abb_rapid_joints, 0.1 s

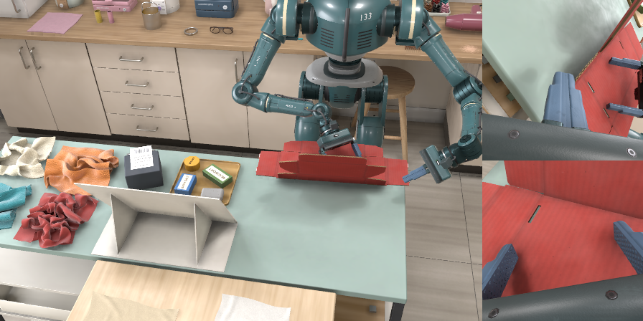R joints 38 27 -78 110 -1 -54 56, 447 37 18, 67 47 -57, 57 -82 0, 106. L joints 42 42 -34 69 105 -74 -36, 557 228 84, 18 -81 -56, -69 -51 51, 0. Torso joints 387. Base. Camera 1845 23 1273, -73 -19 -66, -19 98 -6
T_ROB_R: MoveAbsJ [37.9,26.7,-77.9,110.2,-0.6,-54.3,56.4], vmax, fine, tool0;
T_ROB_R: g_MoveTo 106.1;
T_ROB_L: MoveAbsJ [41.7,41.8,-34.1,69.2,105.1,-74.2,-36.4], vmax, fine, tool0;
T_ROB_L: g_MoveTo 0.0;
Set_torso [387.1];
Set_base [0.0,0.0,0.0];

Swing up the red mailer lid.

T_ROB_R: MoveAbsJ [38.1,26.7,-77.9,110.2,1.3,-55.1,56.3], vmax, fine, tool0;
T_ROB_L: MoveAbsJ [37.8,49.8,-37.3,90.8,93.0,-66.6,-25.1], vmax, fine, tool0;
